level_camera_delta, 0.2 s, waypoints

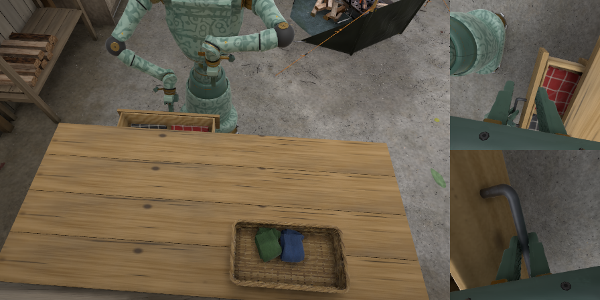R -299 1213 900, -3 87 -48, 4 48 87, 12. L -44 936 889, 0 100 3, -6 3 -100, 31. Base. Camera 1900, 1 88 48, 100 -1 0

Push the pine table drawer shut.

R500499474497499500488 L500501499500500500500 B500500500
